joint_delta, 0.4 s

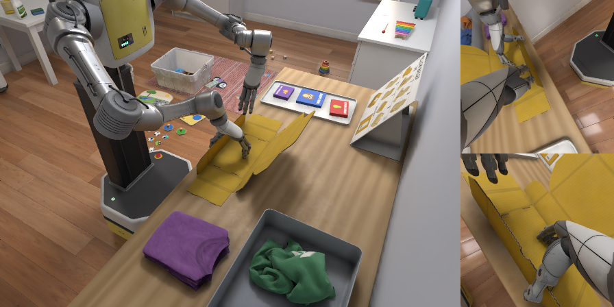R joints 64 39 -95 109 36 -59 78, 556 -38 788, -20 -8 -98, 89 40 -21, 104, tips 8 -16 129, 26 112 133, 6 115 131, -11 115 131. L joints 31 47 -35 120 67 -92 -27, 519 236 872, -2 34 -94, -9 94 34, 39, tips 30 -105 101, 29 -155 105, 5 -165 110, -19 -156 105. Torso joints 749. Base. Camera 1021 -849 1633, -36 64 -68, 87 49 0

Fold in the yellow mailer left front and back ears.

R507487492476547499481500t499497499i499507498m500504501r500500500 L399561518595503521459499t500500500i500500500m500499499 T499 B500500500
